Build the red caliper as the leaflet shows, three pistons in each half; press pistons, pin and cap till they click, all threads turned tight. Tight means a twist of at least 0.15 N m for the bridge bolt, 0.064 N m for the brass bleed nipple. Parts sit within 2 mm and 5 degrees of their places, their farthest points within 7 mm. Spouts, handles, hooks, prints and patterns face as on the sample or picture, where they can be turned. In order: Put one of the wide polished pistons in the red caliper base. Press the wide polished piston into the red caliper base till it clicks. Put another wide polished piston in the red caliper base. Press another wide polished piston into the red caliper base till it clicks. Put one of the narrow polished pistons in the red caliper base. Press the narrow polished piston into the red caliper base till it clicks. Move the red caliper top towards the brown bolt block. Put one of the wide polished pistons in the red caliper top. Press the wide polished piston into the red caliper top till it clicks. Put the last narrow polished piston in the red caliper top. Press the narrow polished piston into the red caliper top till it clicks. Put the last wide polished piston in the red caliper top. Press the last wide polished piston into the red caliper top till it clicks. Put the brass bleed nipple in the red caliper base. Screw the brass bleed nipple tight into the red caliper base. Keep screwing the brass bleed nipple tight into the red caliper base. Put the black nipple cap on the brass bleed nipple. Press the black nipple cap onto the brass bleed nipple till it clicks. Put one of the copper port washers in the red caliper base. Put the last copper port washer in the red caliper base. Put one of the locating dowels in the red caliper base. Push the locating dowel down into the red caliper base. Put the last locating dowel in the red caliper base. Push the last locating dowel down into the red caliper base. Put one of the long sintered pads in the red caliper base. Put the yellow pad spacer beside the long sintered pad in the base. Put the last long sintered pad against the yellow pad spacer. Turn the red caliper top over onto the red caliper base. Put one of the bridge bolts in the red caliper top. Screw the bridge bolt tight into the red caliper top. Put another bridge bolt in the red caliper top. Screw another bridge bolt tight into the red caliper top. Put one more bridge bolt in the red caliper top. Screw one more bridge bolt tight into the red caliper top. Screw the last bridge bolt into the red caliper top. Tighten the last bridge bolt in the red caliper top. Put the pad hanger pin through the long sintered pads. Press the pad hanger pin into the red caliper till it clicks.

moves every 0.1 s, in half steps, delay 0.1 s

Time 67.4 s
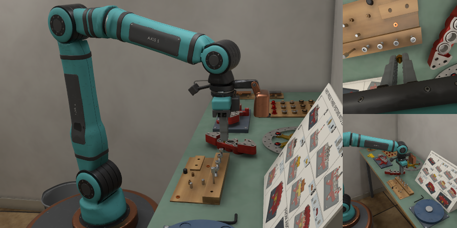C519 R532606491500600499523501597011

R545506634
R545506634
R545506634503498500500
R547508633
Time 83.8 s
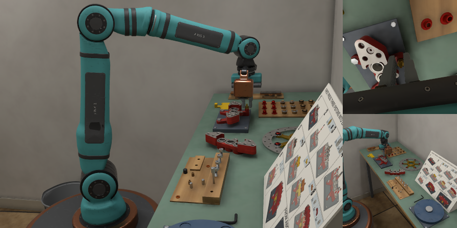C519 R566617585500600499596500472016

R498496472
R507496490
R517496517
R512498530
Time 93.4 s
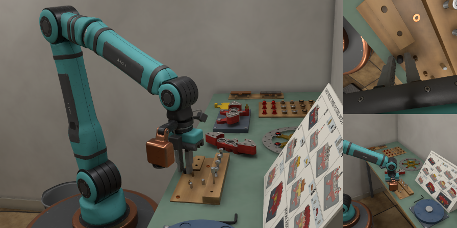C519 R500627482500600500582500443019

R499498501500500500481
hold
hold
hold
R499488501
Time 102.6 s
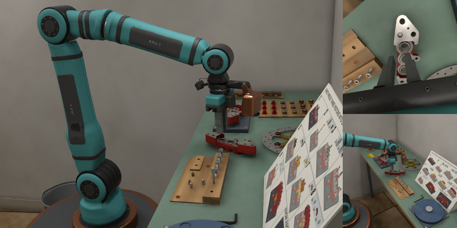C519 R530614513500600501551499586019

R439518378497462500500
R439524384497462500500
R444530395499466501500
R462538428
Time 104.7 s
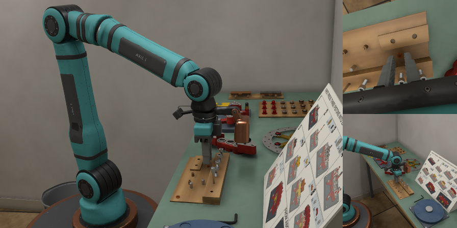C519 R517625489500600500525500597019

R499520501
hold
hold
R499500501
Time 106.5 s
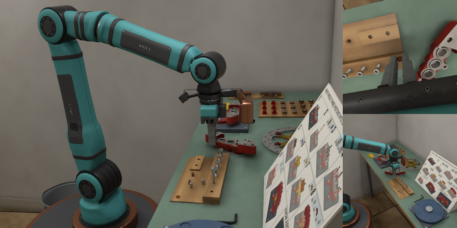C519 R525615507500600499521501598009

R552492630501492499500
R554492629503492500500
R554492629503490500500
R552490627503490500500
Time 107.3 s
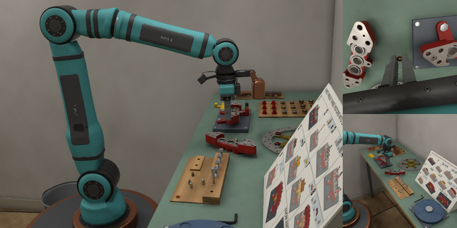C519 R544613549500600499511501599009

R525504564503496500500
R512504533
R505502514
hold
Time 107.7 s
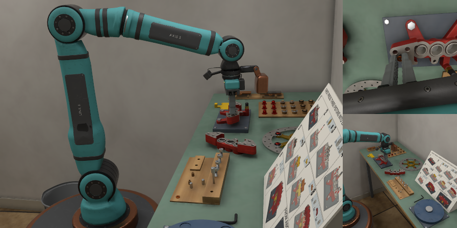C519 R548613560500600500508500600009

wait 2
R499498499
hold
R497498497
R497498497
hold
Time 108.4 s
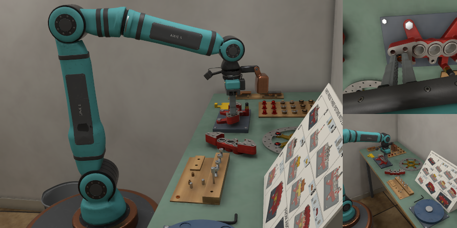C519 R548613560500600500508500600009

R499498499
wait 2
R500502500499500499500
R500506500
R499508501
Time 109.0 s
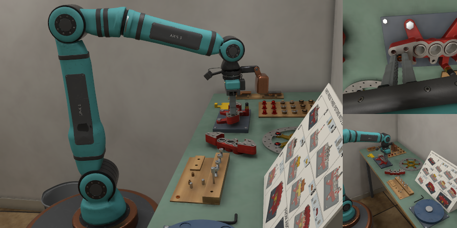C519 R548614560500600500508500600009

R497508500
hold
hold
hold
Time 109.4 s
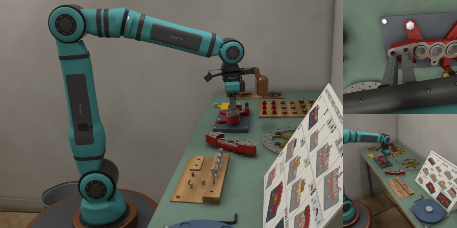C519 R548615560500600500508500600009

hold
R499498499500500500510
R499498499500500500508
hold
R499498501
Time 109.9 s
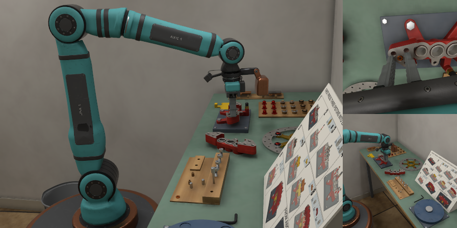C519 R548615560500600500508500600017

R499490501
R499476501
R490464484
R476462454500502500500
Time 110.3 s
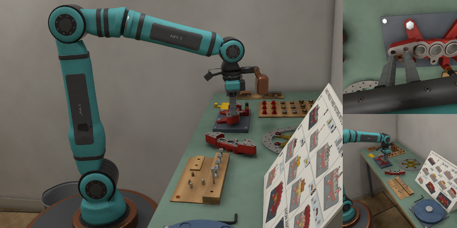C519 R548612560500600500508500600017

R461474421
R449490397500504500500
R445504387500506500500
R440510383
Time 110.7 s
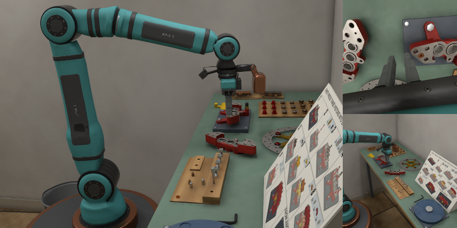C519 R541610545500600500510500599017

R439514381499506501500
R440514380
R440512380497506500500
R440512380497506500500
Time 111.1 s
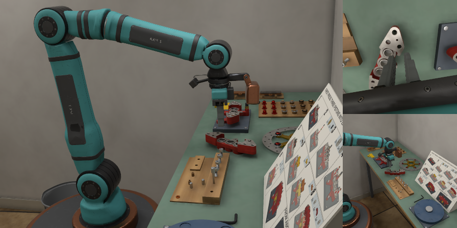C519 R531612524500600500513500599017

R439512381497506500500
R439514381499506501500
R440514380
R440514380500506500500
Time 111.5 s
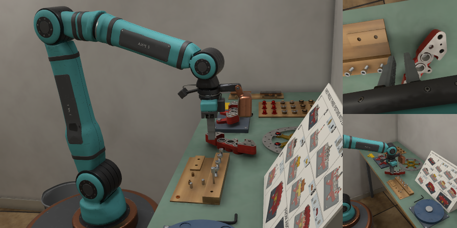C519 R521615504500600500517500599017

R440512380
R440512380497506500500
R440512380
R440514380497506500500
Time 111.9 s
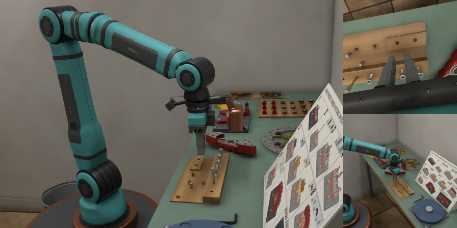C519 R511617484501600501520499598017

R440514380499506501500
R440514380499506501500
R440512380499504501500
R442512384499504501500
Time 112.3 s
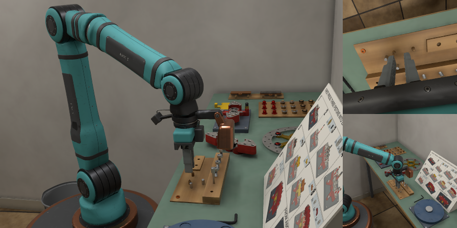C519 R501620464501600501523499597017

R451514403499504501500
R466522433
R481522466
R492514486
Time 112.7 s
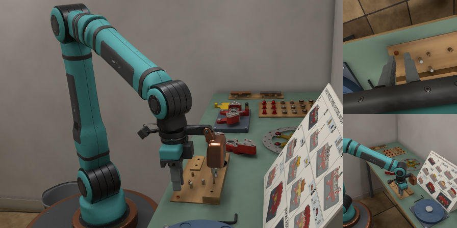C519 R495623450500600501525499597017

R496504496497500500500
hold
hold
hold
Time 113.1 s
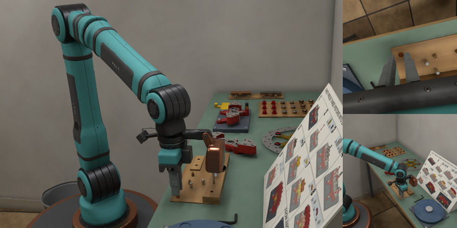C519 R494624450500600500525500597017

hold
hold
R498496504
R500496506
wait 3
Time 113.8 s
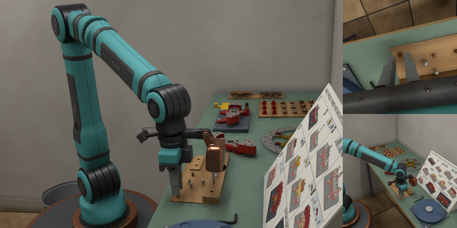C519 R494624450500600500525500597017

R497506503
R497516503
R499522501
R500520500
R500512500
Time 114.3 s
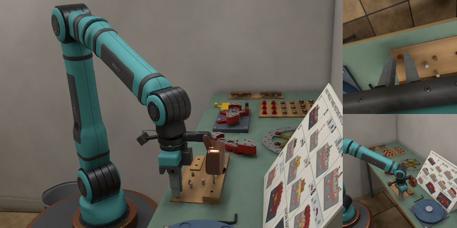C519 R494627450500600500525500597017

hold
hold
R497498503500500500483
hold
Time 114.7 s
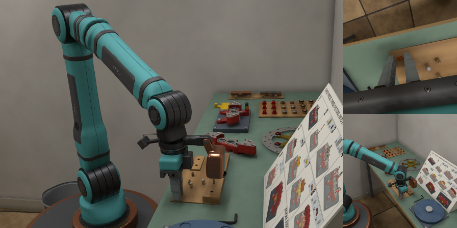C519 R494628450500600500525500597017

hold
hold
R500496503
R500482503
R501466507
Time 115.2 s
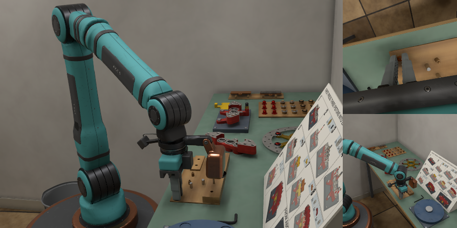C519 R494628450500600500525500597009

R512454533500498500500
R525454564500494500500
R539464596500490500500
R547476613500488500500
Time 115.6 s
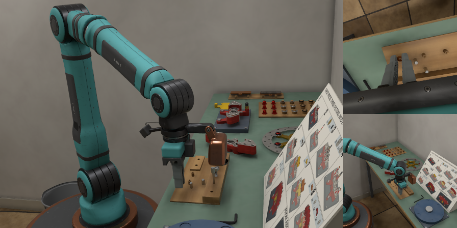C519 R498621459500600500522501597009

R551484623501488499500
R551488626501488499500
R551488628501488499500
R552488627501488499500
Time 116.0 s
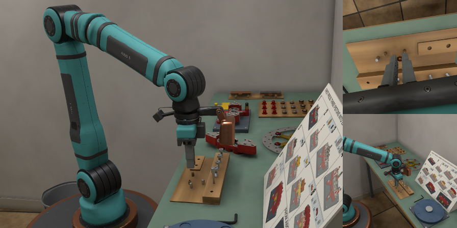C519 R507619479500600499515501599009

R552488627501488499500
R551490626501488499500
R551490626501486499500
R552488627501486499500
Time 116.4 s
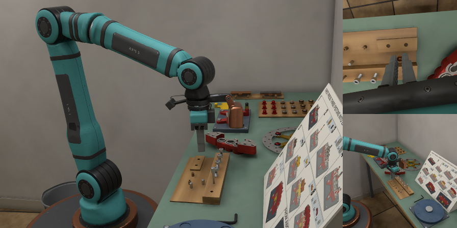C519 R516617500500600499508501600009

R554488626501486499500
R554490626503488500500
R552490624503488500500
R554490626503488500500
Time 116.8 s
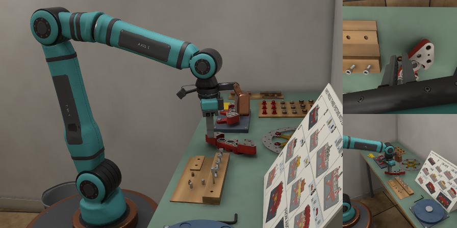C519 R525615521500600499500501600009

R552490627501488499500
R552490627501488499500
R552488627501488499500
R554488626501486499500
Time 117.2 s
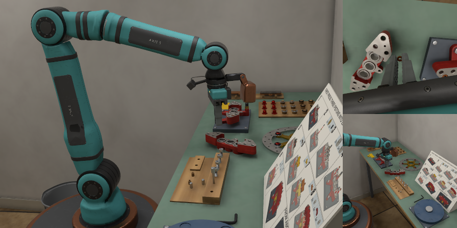C519 R534614543500600499493501600009

R554488626503486500500
R554490626503486500500
R552490624503488500500
R552490624501488499500
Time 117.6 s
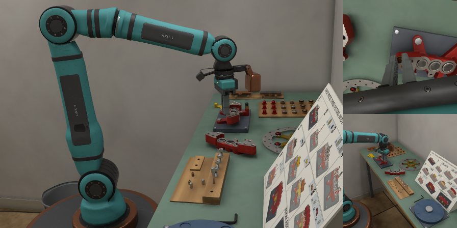C519 R544612564500600499485501599009

R552488624501488499500
R554488626501488499500
R551490623503488500500
R548496614501488501500
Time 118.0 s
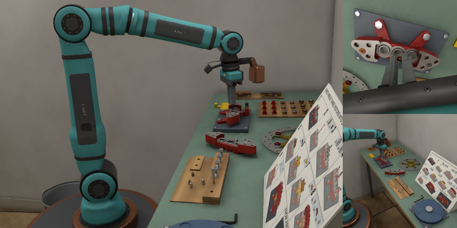C519 R553610585500600499478501597009

R536508584
R521520551
R508520520501498499500
hold
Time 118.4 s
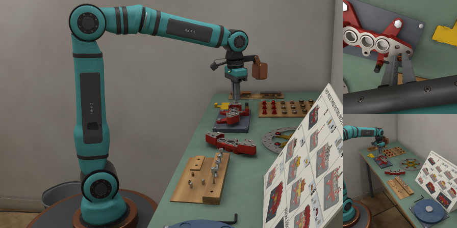C519 R558613596500600499474500597009

hold
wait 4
R497498497
hold
hold
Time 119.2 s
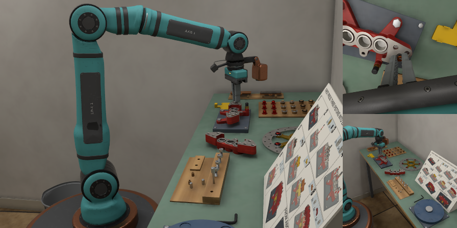C519 R558613596500600500474500596009

R499498499
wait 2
R499502499
R499506499
R499508499
R499506499
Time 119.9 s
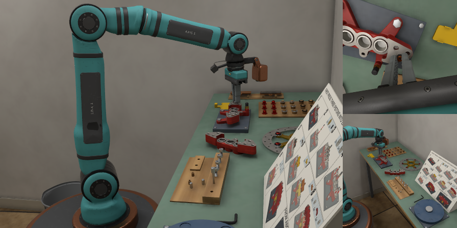C519 R558615596500600500474500596009

hold
R499500499
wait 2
R496498498
hold
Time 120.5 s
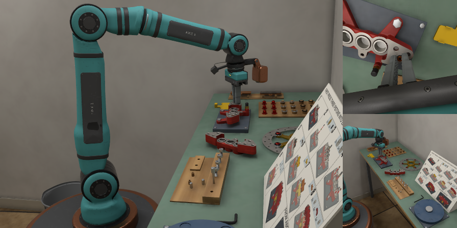C519 R558615596500600500474500596009

hold
R497498500500500500510
R499498499500500500508
R499496499
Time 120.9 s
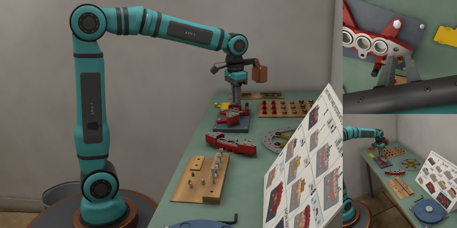C519 R558615596500600500474500596018

R499482499
R496468493
R487460466500504500500
R473466431500508500500
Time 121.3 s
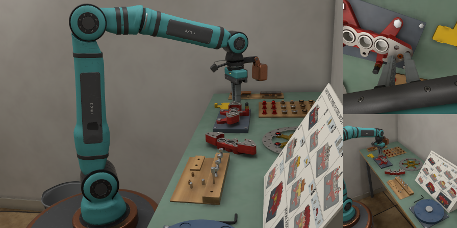C519 R557612595500600500474500597017

R463480397500512500500
R456496382500514500500
R455506375500514500500
R453510370500514500500
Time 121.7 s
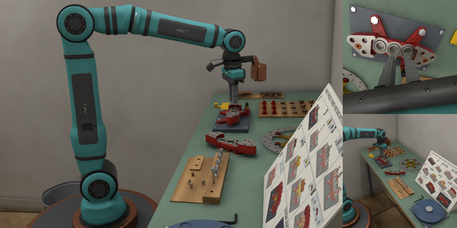C519 R551610576500600500481500598017

R453510370499514499500
R453510370499514499500
R453510370497514500500
R453510370499514501500
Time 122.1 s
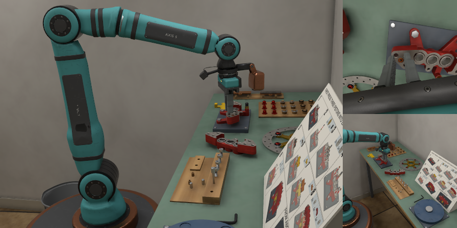C519 R543612554500600501490500599017

R452512369499514501500
R453512370500514500500
R453512370497516500500
R453510370497516500500
